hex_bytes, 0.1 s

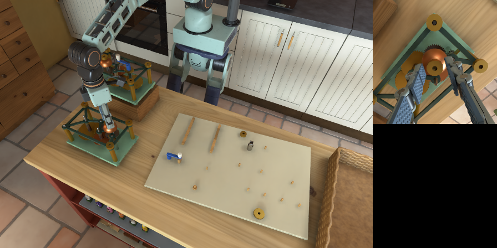R -281 718 606, 0 100 0, 51 0 -86, 38. Base. Camera 1703, 1 77 63, 100 -1 0

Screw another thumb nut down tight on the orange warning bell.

800800800800800800E47800800800
